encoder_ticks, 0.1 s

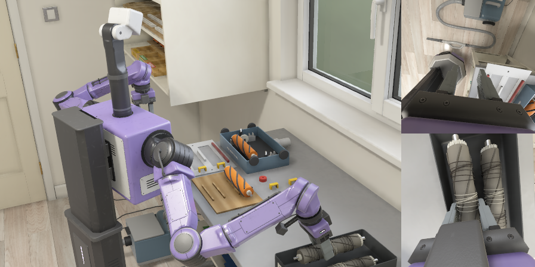R joints 143 138 69 108 -76 -120 30, 279 -657 64, 32 -10 -94, -31 -95 -1, 44. L joints 150 99 48 129 -32 -139 -22, 355 380 157, 0 0 -100, 94 -33 0, 42. Torso joints 671. Base. Camera -694 -1432 964, 55 74 -40, 79 -61 -6
3670,3617,2832,3280,1180,678,2393,44,3758,3170,2589,3516,1686,471,1798,42,671,0,0,2048

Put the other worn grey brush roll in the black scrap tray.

3630,3633,2804,3271,1124,784,2331,30,3758,3169,2589,3516,1687,471,1799,42,671,0,0,2048
